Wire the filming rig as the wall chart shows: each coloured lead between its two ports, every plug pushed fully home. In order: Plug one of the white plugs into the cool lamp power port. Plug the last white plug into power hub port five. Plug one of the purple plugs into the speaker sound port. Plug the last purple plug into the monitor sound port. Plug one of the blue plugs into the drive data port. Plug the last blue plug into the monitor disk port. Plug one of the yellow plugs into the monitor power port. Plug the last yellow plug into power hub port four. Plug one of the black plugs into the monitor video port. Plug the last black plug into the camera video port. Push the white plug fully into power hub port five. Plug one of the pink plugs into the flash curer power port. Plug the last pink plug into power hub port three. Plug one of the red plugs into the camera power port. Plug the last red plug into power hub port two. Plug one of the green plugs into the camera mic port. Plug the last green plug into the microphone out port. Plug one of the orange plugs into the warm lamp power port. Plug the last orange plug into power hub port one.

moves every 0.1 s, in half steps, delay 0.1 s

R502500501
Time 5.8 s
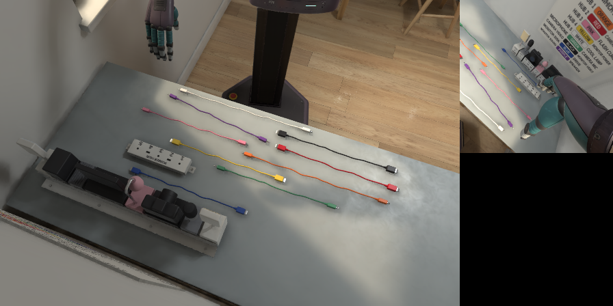C565 R451674422500600500487500401096t515488623i521606624m504606625r487607622l472604602e495559494

Rm500498500
Ri498500500m500481499r500489501l500498501
Ri496500500m500456485r500458494l502476507
Ri495500500m502445462r502437467l506446496
Rm502459456r503449447l507439468
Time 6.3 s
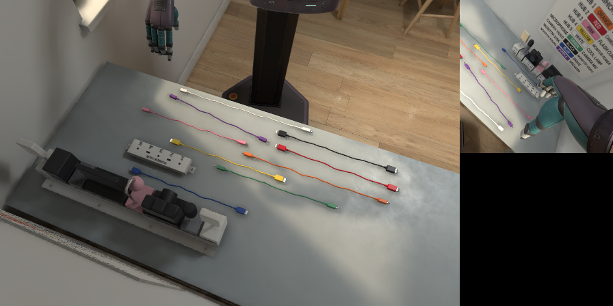C565 R451674422500600500487500401086t515488623i518605624m504573618r487577620l473589608e495559494

Ri498500500m502482469r502476456l505461455
Rl501489465
Rm500499493r500500496l500501484
Rr500500498l500501494
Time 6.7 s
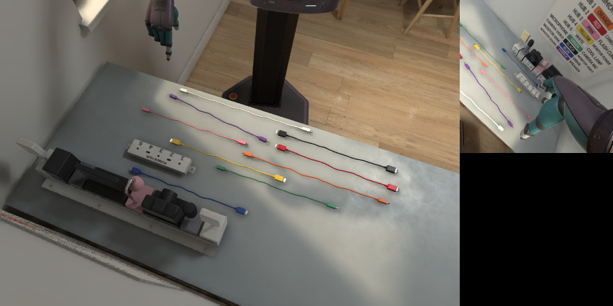C565 R451674422500600500487500401072t515488623i516605624m506544579r490539570l478539564e495559494

R500502500r500501496l501500497
R500514500e500516500
R502532501r500500498e500534500
R502550501r500500499e497550501
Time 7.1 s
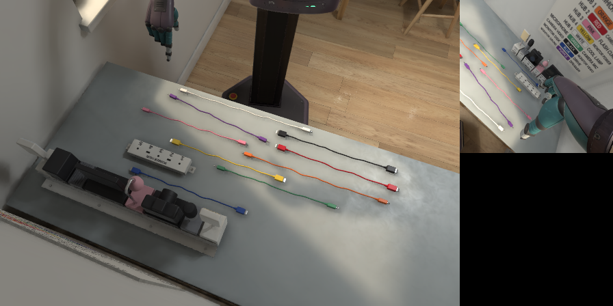C565 R451675422500600500487500401072t515488623i516605624m506543575r490540567l479539560e494560494

R502560501e493558501
R502562501e493558501
R502560501e496556500
R502554501e500554500
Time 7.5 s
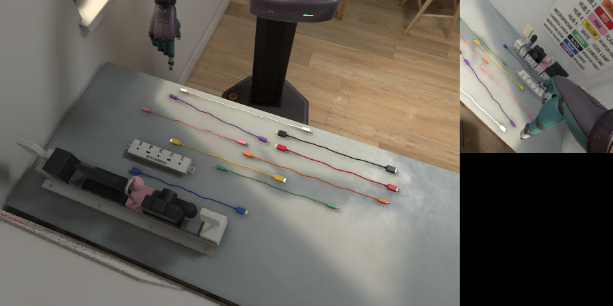C565 R451685422500600500487500401072t515488623i516605624m506543575r490540566l479539560e493569494

R502552501e500554500
R502552501e500552500
R500548500e502550501
R500542500e507548499
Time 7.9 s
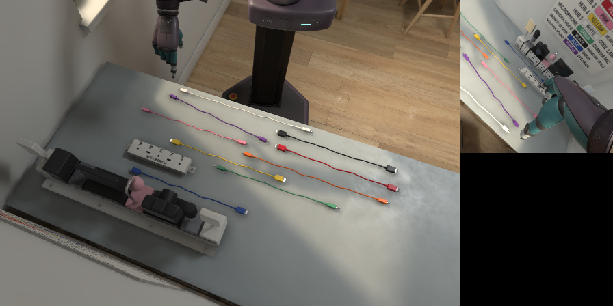C565 R451695422500600500487500401072t515488623i516605624m506543575r490540566l479539560e493578494

R500528500e512536497
R502514501
hold
hold
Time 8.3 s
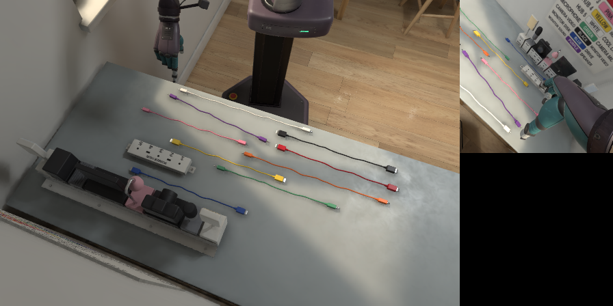C565 R451699422500600500487500401072t515488623i516605624m506543575r490540566l479539560e495585494

hold
B500496495
B500486482
B499473463
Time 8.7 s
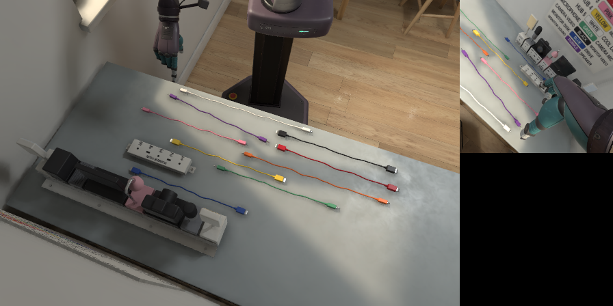C565 R450699423500600500486500401072t515488623i516605624m506543575r490540566l479539560e494585494

B497461448
B497455440
B497455441
B498462449
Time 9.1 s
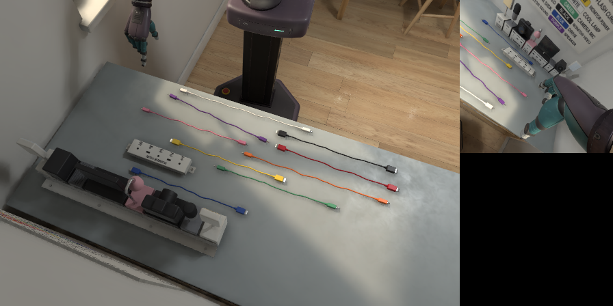C565 R423699441500600500471500404072t515488623i516605624m506543575r490540566l479539560e480585503

B498474464
B499488483
hold
hold
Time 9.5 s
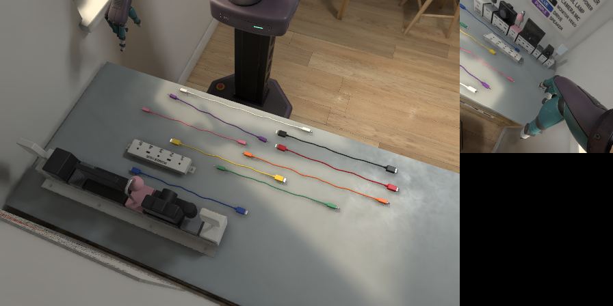C565 R409699454500600500463500407072t515488623i515605624m506543575r490540566l479539560e470584512

hold
hold
hold
hold
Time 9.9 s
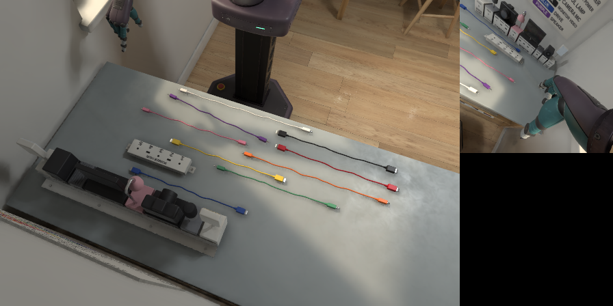C565 R410699453500600500463500407072t515488623i515605624m506543575r490540566l479539560e470585512

hold
R523502492t500510501i500490501
R549506482501500498500t500512501i500489501
R589514466502500496500t500514501i500486501
R618518453503500493500t500512500i500487500
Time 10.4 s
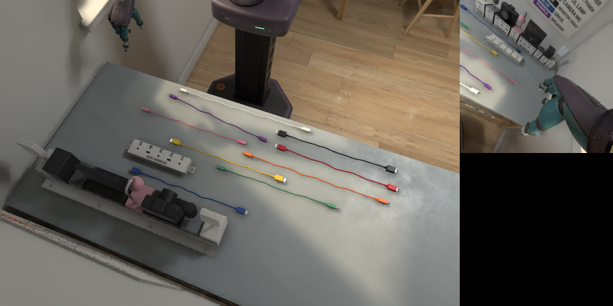C565 R412700452500600500463500407059t515496624i516597625m506543575r490540566l479539560e471584511

R641522446504500491500t500513500i500487500
R649524442503500488500t500513500i500488500
R654524442503500488500t500512500i500488500
R652524441504500486500t500510500i500488500
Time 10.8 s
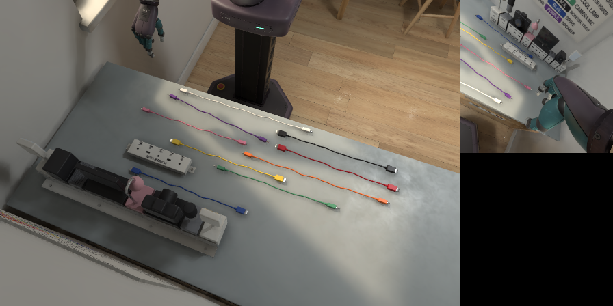C565 R434703444505600502463504407036t515511624i516581625m506543575r490540566l479539560e476581508

R652524441505500485500t500509500i500488500
R651526443503500482500t500509500i500496500
R651526443503502482500t500504500i499496500
R651526443502502481500t500506498i500491498m500500499r500500499l500500499e422530460
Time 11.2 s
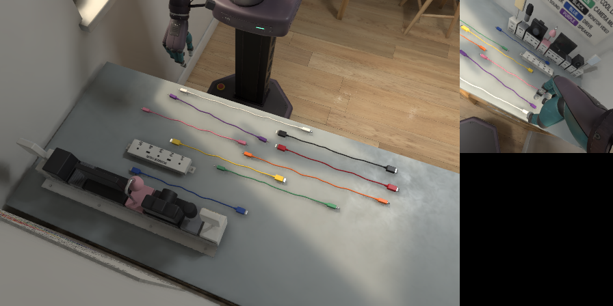C565 R460707433514599504463509407017t515523625i516568625m506543575r490540566l479539560e475580504

R649526442501502483500t500503500i500497500m501500500r500501500e388554447
R648530444499502482500t500510498i501491498m500500499r500501499e358582426
R648534444497502481500t500500501i500503501m500500501r500500501e349610391
R648536444495502481500i499503501e362632351
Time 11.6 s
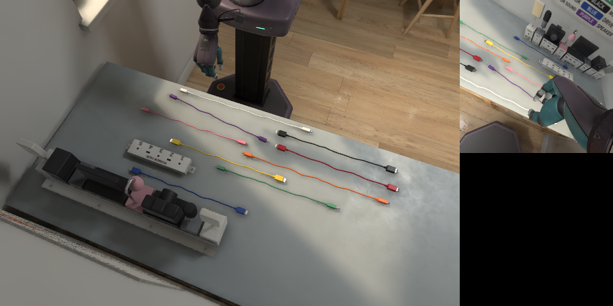C565 R486712424524597505463514408009t515529624i516563625m507543574r490540566l479539559e459588495

R648538444493502482500i499505501e393646319
R648538444493502482500e435652298
R649540447488502482500e478654290
R649538447486504483500m500500499e517652294
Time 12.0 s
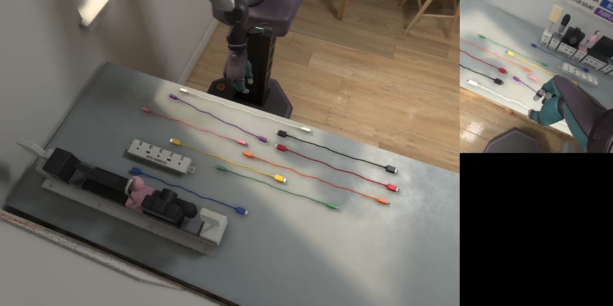C565 R511718414535594502464515408011t515528624i515565625m506543575r490540567l479539559e439611467

R649540449483504484500e551650306
R649540447479502484500e578644325
R649540449476502485500e602636344
R645542452476502485500e614628368
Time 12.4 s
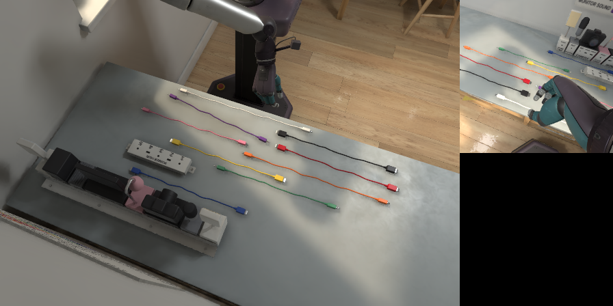C565 R537725404544590493463510408011t515528625i515565625m506543574r490540567l479539559e444636434

R619548462480502487500e602616405
R588556473482500490500
R550552485
R522544494
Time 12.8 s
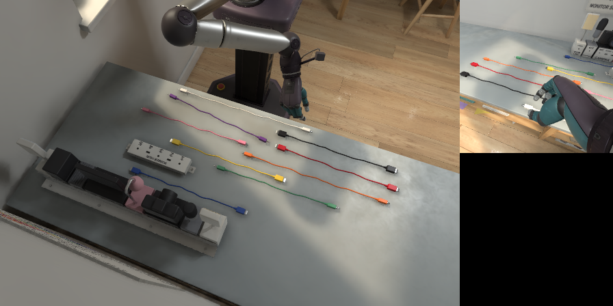C565 R559733396550585482463502407012t515528625i515565625m506543574r490540567l479539559e462656415

R505526498
hold
hold
hold
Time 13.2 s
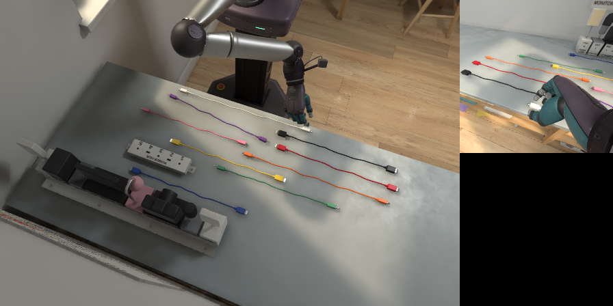C565 R561739395551584480463500407012t515528625i515565625m506543574r490540567l479539559e465662413

hold
hold
R498498504
R498496504
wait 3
R498506499
R498516495
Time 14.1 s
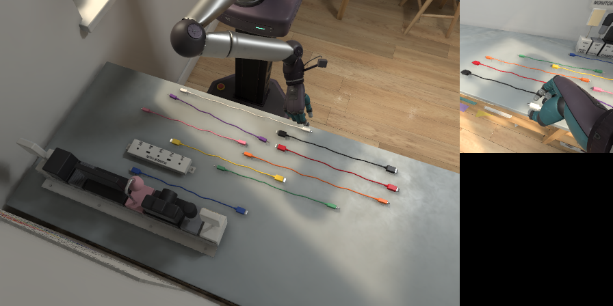C565 R561739395551584480463500407012t515528625i515565625m506543574r490540567l479539559e465661413

R497530488
R496540483500498500500
R496540485
R498536490
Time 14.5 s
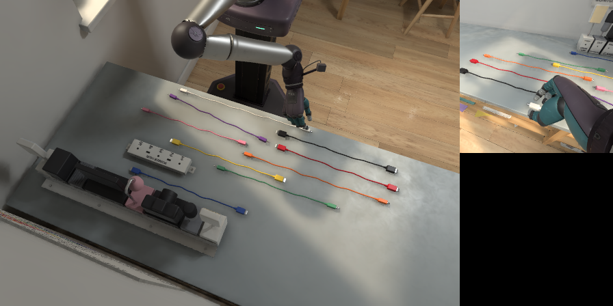C565 R561743393551584480464500407012t515528625i515565625m506543574r490540567l479539559e465663413

R497526497
R500516500e499518502
R499508502
R499502502
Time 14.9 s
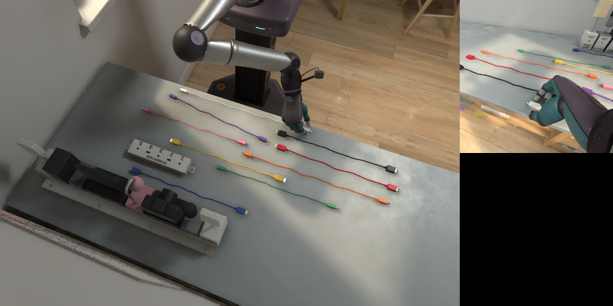C565 R561748391551584481464500407012t515528625i515565625m506543574r490540567l479539559e466666413

hold
hold
Rt499506500i500496500
hold
Ri500495500
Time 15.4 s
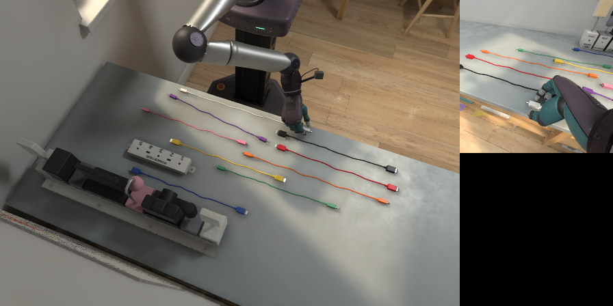C565 R561749391551584481464500407011t515528625i515565625m506543574r490540567l479539559e466667413

Rt500506500i501495500
Rt500505500i501495500
Rt500506500i501495500
Rt500506498i501495498r500500499
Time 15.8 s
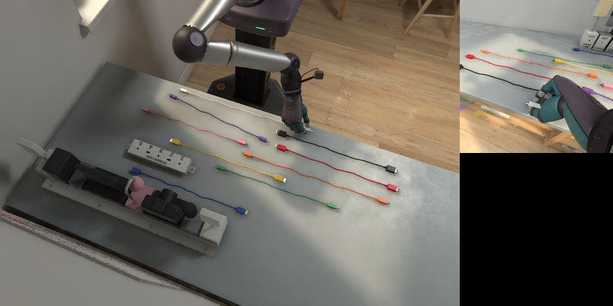C565 R561749391551584481464500407002t516534625i516559626m506543574r490540567l479539559e466667413

Rt500516494i502485494m500500498r500500497l500500498
Rt502526488i504476488m500500497l501500497
Rt501521492i503481492m500500497r500500497
Rt501512496i502488496m500500497r500500497l501501497
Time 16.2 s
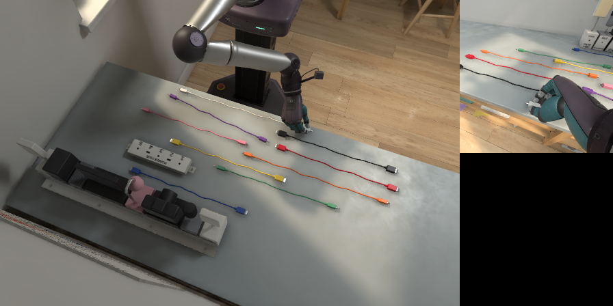C565 R561749391551584481464500407000t516537624i516558625m506543572r490540564l479539557e466667413

Rm500500497r500500497
Rm500500497r500500497l500500498
Rm500500497r500500497l500500498
hold
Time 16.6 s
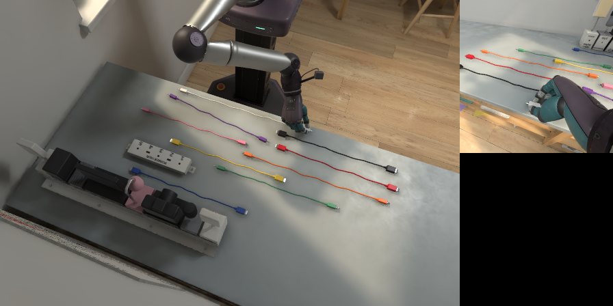C565 R561749391551584480464500407000t516537624i516558625m506544568r490540560l479540554e466667413

Rm500500497r500501497l500501498
R499496502
R499484502m500500497
R497466503
R486436503m500501498r500501499l500501499
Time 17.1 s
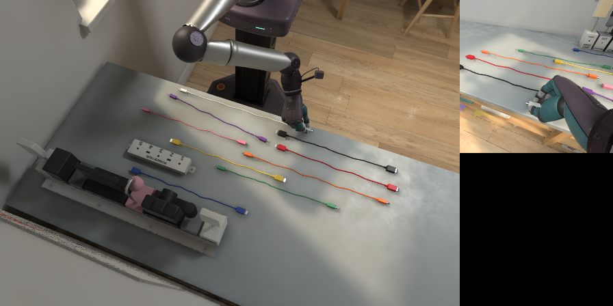C565 R561748391551584481464500407000t516537624i516558625m507544564r490540557l478541552e466667413

R468408504e457422525
R443384506e431392549
R420370509503502499500r499502499e411374579
R406362510e406352607
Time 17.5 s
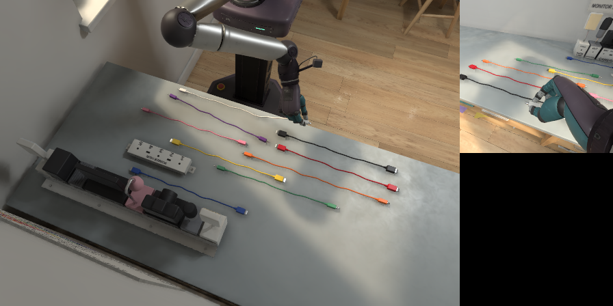C565 R555732391551584480464500407000t516537624i516558625m507545563r490541557l478541551e460655416

R399362511504504500500t501514495i502484494e411342636
R399360511506504502500t502517493i503482492e428334663
R399360511506506501500t502520492i504479491
R399360511508506501500t502523491i504477490e477334714
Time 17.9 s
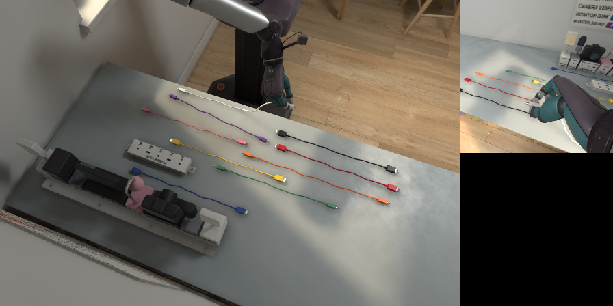C565 R538709393550584481461502408000t516536624i516557625m507545563r490543556l478542551e444629437

R399362513511508500500t503526489i505476489e506348729
R399366513511508500500t503527488i504474487e521384723
R399376513512510498500e510442698
R390412522514512497500e483504665
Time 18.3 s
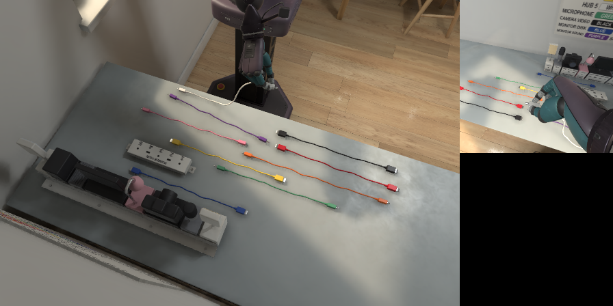C565 R520686395548586484457507410000t515537624i516557625m507545563r490543556l478542551e443603474

R378454535516514498500e462550638
R363500550519514497500e456572627
R355528557519516497500
R351544562520518498500
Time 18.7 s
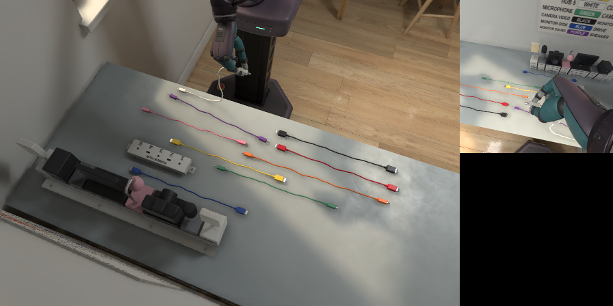C565 R499679401548587488450516415000t515537624i516557625m507545563r490543556l478542551e439607500

R350550564520520498500t504524490i504477489
R350552564523522497500t505526488i505474487
R350554564523522497500
R350554564523524497500
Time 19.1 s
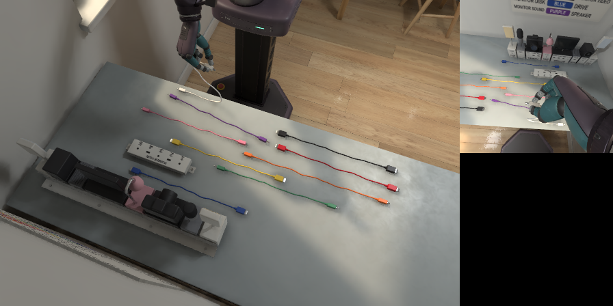C565 R474687411549587492441527424000t516537624i516557625m507545563r490543556l478542551e436620519

R350554564524526495500e515530557
R349552563524528495500
R349552563522530494500
R350552564519532495500
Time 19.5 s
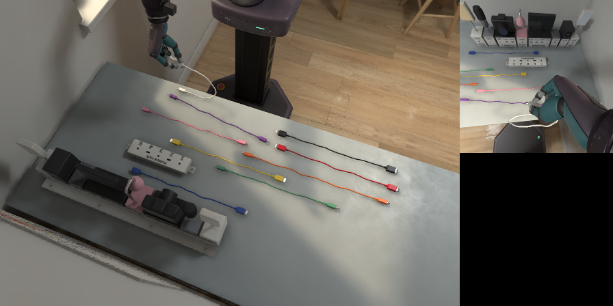C565 R448696422551586496431538438000t516537624i516557625m507545563r490543556l478542551e438626530

R350552564518534495500
R352552560515536496500
R354550546512536497500
R362546506508538497500
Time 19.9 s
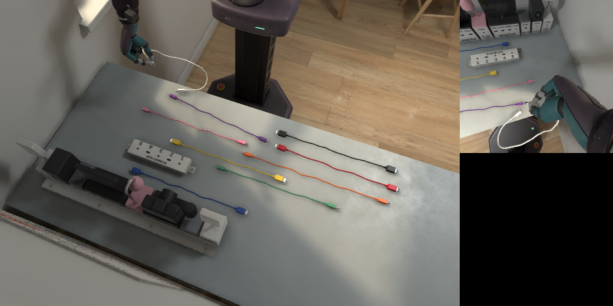C565 R422705433554584494423547457000t516537624i516557625m507545563r490543556l478542551e438631534

R371540462504540500500
R381534418500542504500
R387530393496544509500
R392528381491546516500
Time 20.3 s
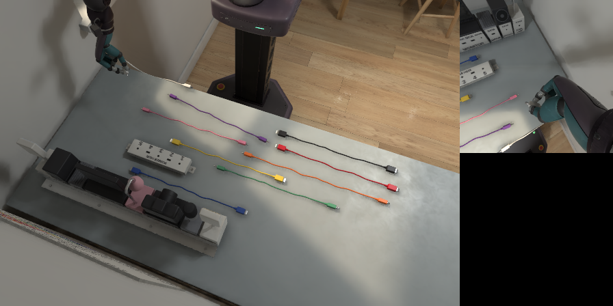C565 R400712426552584484415548477000t516537624i516557625m507545563r490543556l478542551e431635525

R394528378488548523500
R394528378485550530500
R396528377482552538500
R397526375480554546500e483512368
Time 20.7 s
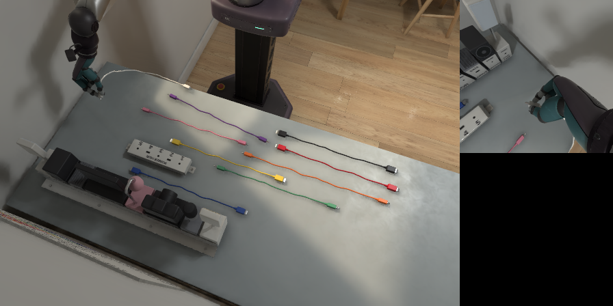C565 R380718406535587466407537500000t516537624i516557625m507545563r490543556l478542551e424638506

R402526375481554553500
R411530379483550554500
R423538386485544550500
R445550406489532536500t502526489
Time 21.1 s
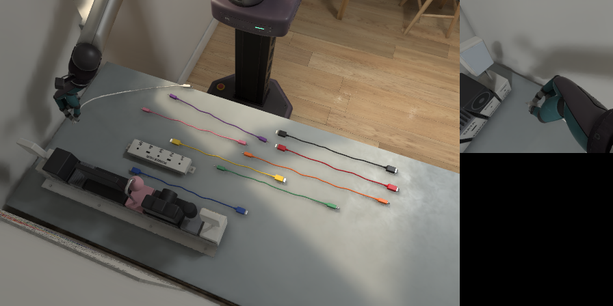C565 R362724386498588453404511526000t517537624i516557625m507545563r490543556l478542551e422641484

R466560428492518523500
R482562451
R492556464
R496542474
